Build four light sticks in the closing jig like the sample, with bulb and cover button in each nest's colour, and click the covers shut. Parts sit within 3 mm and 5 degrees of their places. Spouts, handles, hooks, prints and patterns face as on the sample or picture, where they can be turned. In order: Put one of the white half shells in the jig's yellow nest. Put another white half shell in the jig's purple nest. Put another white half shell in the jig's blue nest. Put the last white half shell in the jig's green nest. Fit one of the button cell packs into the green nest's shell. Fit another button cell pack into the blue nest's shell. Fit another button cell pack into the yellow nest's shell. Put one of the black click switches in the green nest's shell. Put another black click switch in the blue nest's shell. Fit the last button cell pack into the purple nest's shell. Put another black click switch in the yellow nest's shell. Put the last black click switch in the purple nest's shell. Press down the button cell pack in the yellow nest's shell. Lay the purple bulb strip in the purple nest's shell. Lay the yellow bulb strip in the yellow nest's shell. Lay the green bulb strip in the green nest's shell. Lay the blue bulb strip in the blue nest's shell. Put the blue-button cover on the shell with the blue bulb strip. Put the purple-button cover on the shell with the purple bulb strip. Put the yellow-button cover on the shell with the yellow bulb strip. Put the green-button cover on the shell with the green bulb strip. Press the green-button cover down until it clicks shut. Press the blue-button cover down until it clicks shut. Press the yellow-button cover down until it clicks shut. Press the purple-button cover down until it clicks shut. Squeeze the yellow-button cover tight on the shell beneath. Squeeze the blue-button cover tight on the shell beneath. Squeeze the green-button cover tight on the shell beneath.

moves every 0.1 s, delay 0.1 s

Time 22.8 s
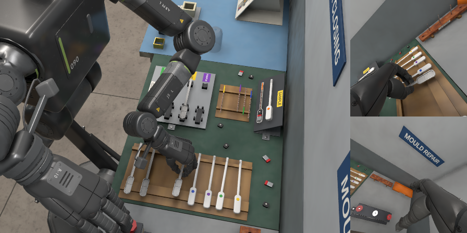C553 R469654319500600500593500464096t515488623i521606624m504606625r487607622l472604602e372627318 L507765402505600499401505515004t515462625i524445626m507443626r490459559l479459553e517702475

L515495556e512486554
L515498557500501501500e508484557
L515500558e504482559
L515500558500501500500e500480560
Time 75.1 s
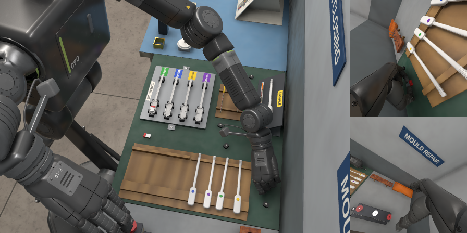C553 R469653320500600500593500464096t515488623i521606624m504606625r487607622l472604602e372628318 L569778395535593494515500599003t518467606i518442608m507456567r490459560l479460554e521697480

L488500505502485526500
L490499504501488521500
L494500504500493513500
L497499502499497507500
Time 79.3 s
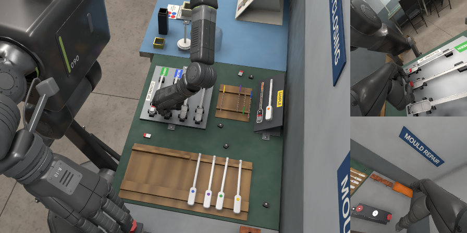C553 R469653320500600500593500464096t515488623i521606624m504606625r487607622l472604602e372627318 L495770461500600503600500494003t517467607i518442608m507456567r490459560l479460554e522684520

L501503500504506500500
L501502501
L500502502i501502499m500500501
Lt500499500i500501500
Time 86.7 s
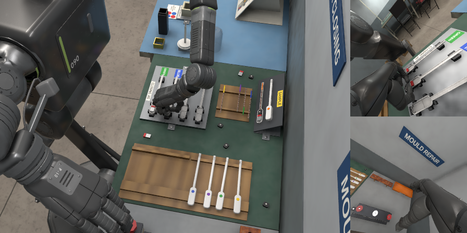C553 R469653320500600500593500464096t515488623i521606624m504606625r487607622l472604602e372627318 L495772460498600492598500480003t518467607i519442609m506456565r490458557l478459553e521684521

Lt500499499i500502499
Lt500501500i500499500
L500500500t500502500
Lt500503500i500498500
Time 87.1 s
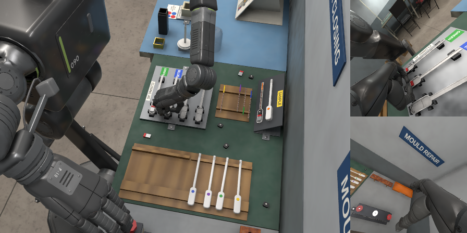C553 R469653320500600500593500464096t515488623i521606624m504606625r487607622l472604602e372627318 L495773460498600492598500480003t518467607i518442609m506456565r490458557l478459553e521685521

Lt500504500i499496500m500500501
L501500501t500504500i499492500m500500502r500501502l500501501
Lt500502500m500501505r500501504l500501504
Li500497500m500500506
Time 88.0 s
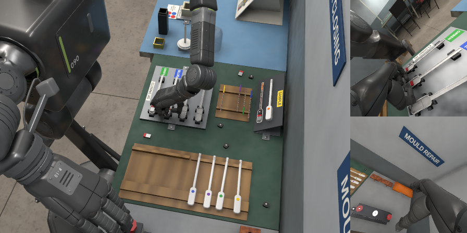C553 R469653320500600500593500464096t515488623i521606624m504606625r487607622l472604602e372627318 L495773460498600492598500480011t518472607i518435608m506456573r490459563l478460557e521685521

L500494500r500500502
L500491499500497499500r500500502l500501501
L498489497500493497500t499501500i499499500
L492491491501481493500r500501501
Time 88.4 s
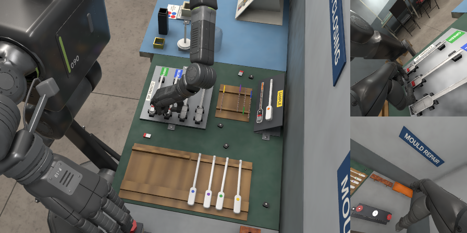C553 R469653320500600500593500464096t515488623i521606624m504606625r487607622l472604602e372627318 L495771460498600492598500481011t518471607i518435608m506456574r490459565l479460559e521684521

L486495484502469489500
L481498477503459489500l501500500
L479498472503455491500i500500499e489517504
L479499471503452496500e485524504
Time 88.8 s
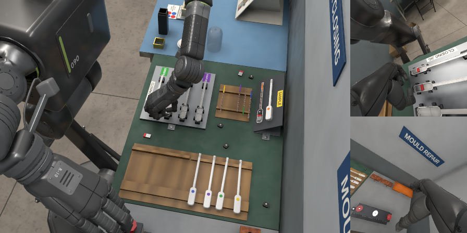C553 R469653320500600500593500464096t515488623i521606624m504606625r487607622l472604602e372627318 L491769454514599497597487518012t517472607i517434608m506456574r490460566l478461559e519684525

L481500472502452501500
L485503477498452505500
L488506481494454508500
L492509488491461508500
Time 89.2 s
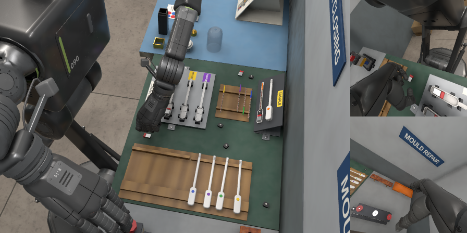C553 R469653320500600500593500464096t515488623i521606624m504606625r487607622l472604602e372627318 L483769443512599509566485573012t517472607i517434607m506456574r490460566l479461559e513694527

L494510492491470506500
L497509496494481504500
L499506498496489502500
hold
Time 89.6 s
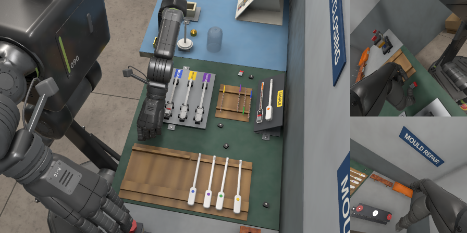C553 R469653320500600500593500464096t515488623i521606624m504606625r487607622l472604602e372627318 L479772439500600502530498595012t517472607i517434607m506456574r490460566l479461559e502700534

hold
L501500501500500500500
hold
hold
L501503500
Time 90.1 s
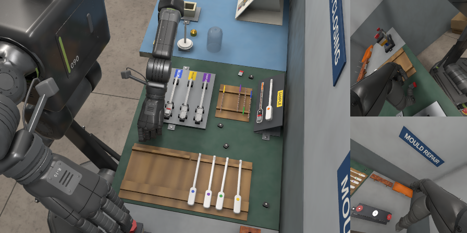C553 R469653320500600500593500464096t515488623i521606624m504606625r487607622l472604602e372627318 L479773439500600500526500597012t517472607i517434607m506456574r490460566l479461559e500701535

L501506500500501500500
L500509500500502500500
L501509501
L501508501
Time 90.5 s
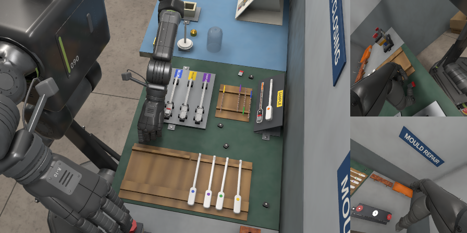C553 R469653320500600500593500464096t515488623i521606624m504606625r487607622l472604602e372627318 L479776439500600500527500596012t517472607i517434607m506456574r490460566l479461559e500702534

L501506501
hold
L501501500
hold
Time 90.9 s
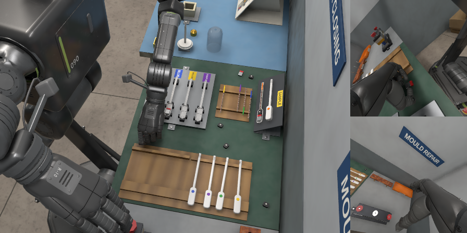C553 R469653320500600500593500464096t515488623i521606624m504606625r487607622l472604602e372627318 L479778439500600500528500596012t517472607i517434607m506456574r490460566l479461559e500702533

Lt500495500i500505500
hold
L501500501
Li501505500
hold
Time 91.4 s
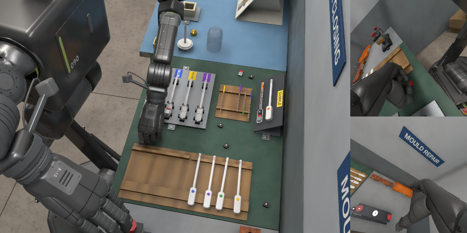C553 R469653320500600500593500464096t515488623i521606624m504606625r487607622l472604602e372627318 L479778439500600500528500596005t517467607i518438608m506456574r490460566l479461559e500702533

Lt500499500i500505500
Lt500497500i500503500
Lt501500499i500501499
Lt501498498i501503498m500500498r500499498l500500498
Lm500500497r500500497
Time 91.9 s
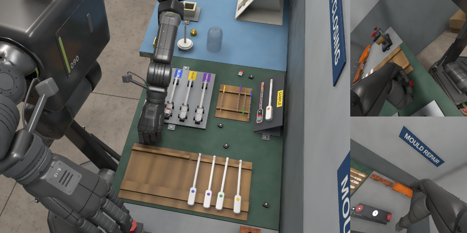C553 R469653320500600500593500464096t515488623i521606624m504606625r487607622l472604602e372627318 L479778439500600500527500596003t517467607i518442608m506456574r490460566l479461559e500702533

Lt500496498i501504498m500500497r500500497l501500497
Lm500500497r500500497
Lm500500497r500500497l501499497
Lm500500497r500500497
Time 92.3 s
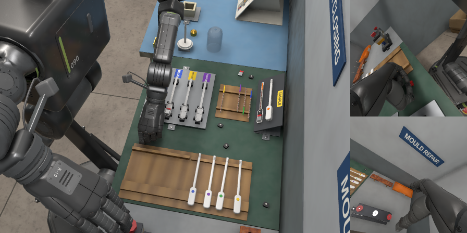C553 R469653320500600500593500464096t515488623i521606624m504606625r487607622l472604602e372627318 L479778439500600500527500596003t518467606i519442608m506456570r490460562l479461556e500702533

hold
Lm500500497r500499498l500499498
L501498500
L501494500500501500500
L502486501501502500500m500499498r500499498l500499499
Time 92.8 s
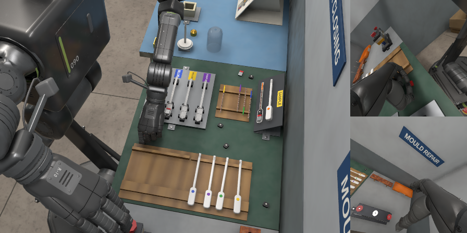C553 R469653320500600500593500464096t515488623i521606624m504606625r487607622l472604602e372627318 L479778439500600500528500596003t518467606i519442608m506456566r490459559l479459553e500702533

L504479503502506500500
L513477507505516498500
L522480513509529496500
L531487520510540494500
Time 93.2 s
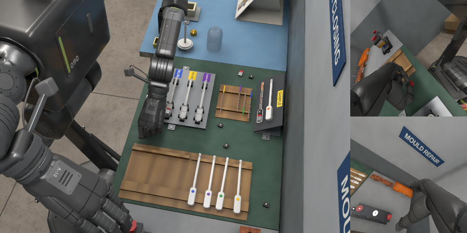C553 R469653320500600500593500464096t515488623i521606624m504606625r487607622l472604602e372627318 L480772440501600502533498594003t518467606i519442608m506455564r490458557l478458552e505698533

L536494524509546494500
L538499526505548497500
L538500526501549500500
L533502523498547506500
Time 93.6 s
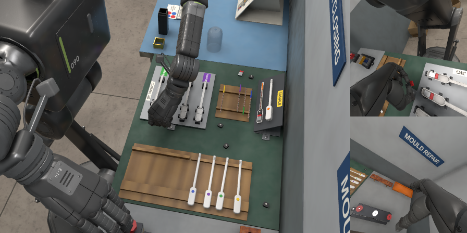C553 R469653320500600500593500464096t515488623i521606624m504606625r487607622l472604602e372627318 L495768449514599510581483556003t518467606i519442608m506455564r490458557l478458552e518686526

L529503520498546510500
L522504514499538511500
L515504509500529510500
L509503505501518507500
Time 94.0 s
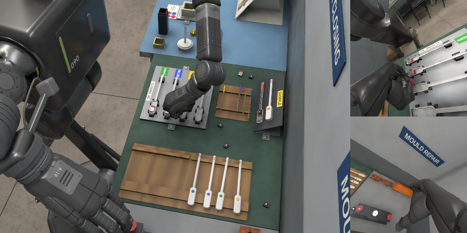C553 R469653320500600500593500464096t515488623i521606624m504606625r487607622l472604602e372627318 L506769457506600500600494500003t518467606i519442608m506455564r490458557l478458552e522684520

L505502503501509503500
hold
L501500502500501500500
L500500501
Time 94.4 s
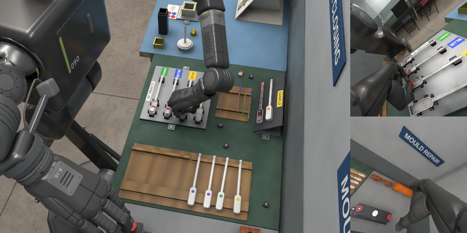C553 R469653320500600500593500464096t515488623i521606624m504606625r487607622l472604602e372627318 L508770458500600500598500483003t518467606i519442608m506455564r490458557l478458552e523685516

hold
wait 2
L501501500
L501503500
L501504500501500500500
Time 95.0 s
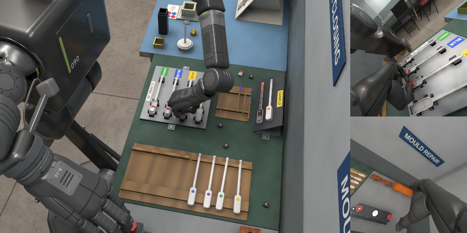C553 R469653320500600500593500464096t515488623i521606624m504606625r487607622l472604602e372627318 L508770458500600500598500482003t518467606i519442608m506455564r490458557l478458552e523685516

L500504500
L500504500
L500504501t500498499i500503499
Lt500499500i500501500
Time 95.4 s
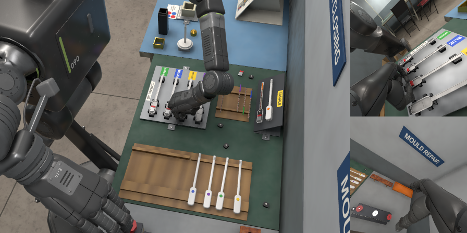C553 R469653320500600500593500464096t515488623i521606624m504606625r487607622l472604602e372627318 L508772458500600501598500482003t518467606i519442608m506455564r490458557l478458552e523686514

Lt500501500i500499500
L501501501t500502500
Lt500503500i500497500
Lt500503500i500497500
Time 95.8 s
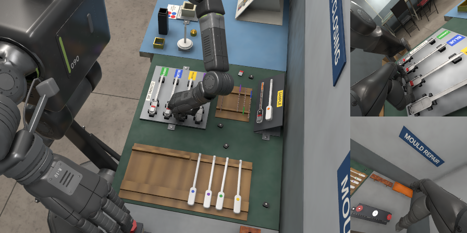C553 R469653320500600500593500464096t515488623i521606624m504606625r487607622l472604602e372627318 L508773458500600501598500482005t518468606i519441608m506455564r490458557l478458552e523686514

Lt500503500i500496500
Lt500501500i499496500m500501504r500500503l500501502
L500497501t500495500i500505500m500501510r500501509l500503507
L501493500t500495500i500505500
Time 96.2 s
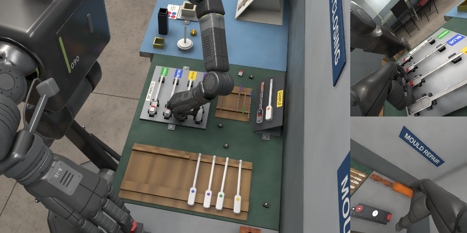C553 R469653320500600500593500464096t515488623i521606624m504606625r487607622l472604602e372627318 L508773458500600501598500482010t518471606i518436608m506456566r490459559l478459553e523686514

L504491500499501500500t500495500i500505500
L506494499t500497500i500503500
L507498499499502500500
L505500499t500498500
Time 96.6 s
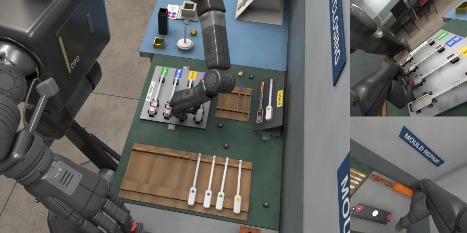C553 R469653320500600500593500464096t515488623i521606624m504606625r487607622l472604602e372627318 L510770458500600500598500481001t518465607i518442608m507456574r490459566l478461559e523685515

L503501500t500498500
L501502500t500500499i500503499
L500504501t501495496i502507496m500500498r500500498l501499499
L500505501t500501499i500501499m500500501r500501500l501500500
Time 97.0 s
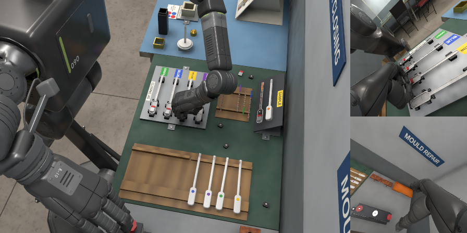C553 R469653320500600500593500464096t515488623i521606624m504606625r487607622l472604602e372627318 L511771457500600500598500480000t518463606i519445608m507456574r490459566l478461559e524685514

L500506501t500500501i500498501m500500501
L501506500i499496502r500500501l500500501
L501506500i499496503
L500506501
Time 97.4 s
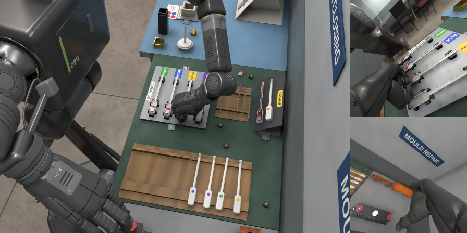C553 R469653320500600500593500464096t515488623i521606624m504606625r487607622l472604602e372627318 L511773457500600500598500480000t518463606i520447605m507456574r490460566l479461559e523686513

L500506501i499495504
Li498494505
Li498493506
Li498493507
Li498492508
hold
Li497491508
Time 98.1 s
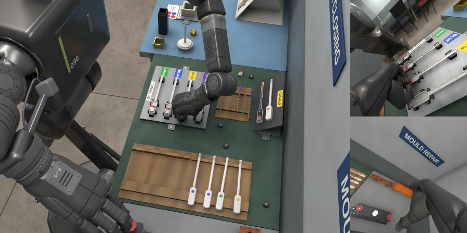C553 R469653320500600500593500464096t515488623i521606624m504606625r487607622l472604602e372627318 L511773457500600500598500480000t518463606i519447605m507456574r490460566l479461560e523687513

L500503501i497490508
L500501501t500503500i497486508
L500499500t500508500i496479506
L498499500t500509501i496478504
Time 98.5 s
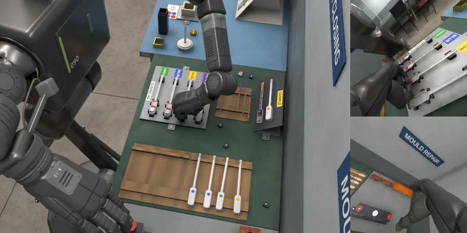C553 R469653320500600500593500464096t515488623i521606624m504606625r487607622l472604602e372627318 L511772457500600500598500480000t518463606i519444608m507456574r490460566l479461560e523686514

L496499501i497480503
L494500503t500503500i498488501
L494499503i501506497
L495500503i502512496
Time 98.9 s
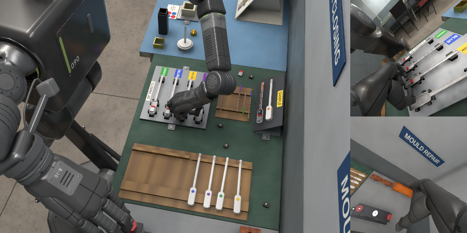C553 R469653320500600500593500464096t515488623i521606624m504606625r487607622l472604602e372627318 L510772457500600500598500480018t518472607i515421612m507456574r490460566l479461560e523686514

L497502502i502512497
L499503501t500499500i501503499
L500503500i501505500
L500502500i501505500
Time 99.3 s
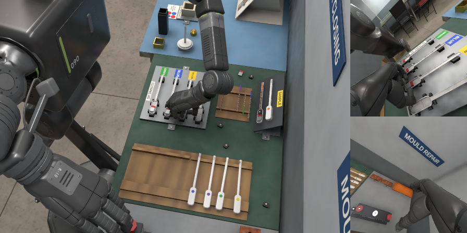C553 R469653320500600500593500464096t515488623i521606624m504606625r487607622l472604602e372627318 L508772458500600500598500480013t518472607i517433608m507456574r490460566l479461560e523687515

Lt500498500
Lt500497500i500506500
L501500501t500497500i500505500
Lt500497500i501506500
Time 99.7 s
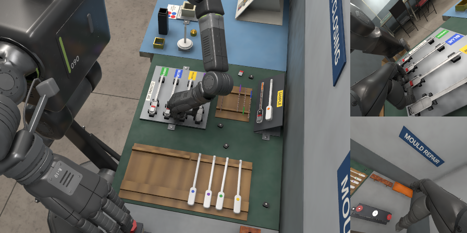C553 R469653320500600500593500464096t515488623i521606624m504606625r487607622l472604602e372627318 L508773458500600500598500480009t518470607i518438608m507456574r490460566l479461560e523687515

Lt500497500i500501500
Lt500501499i500502499
Lt500499498i500504497m500500498r500500498l500500499
Lt500498498i501505497m500500497r500500497l501500497
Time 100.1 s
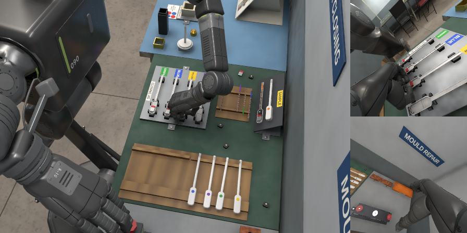C553 R469653320500600500593500464096t515488623i521606624m504606625r487607622l472604602e372627318 L508773458500600500598500480004t518468607i518441609m507456574r490460566l479461560e523687515

Lt500497499i501504498m500500497
Lm500500497r500500497l501500497
L500499500499500500500m500500497r500500497l500500498e501497501
L500499501497500501500m500500497l500500498e501496502
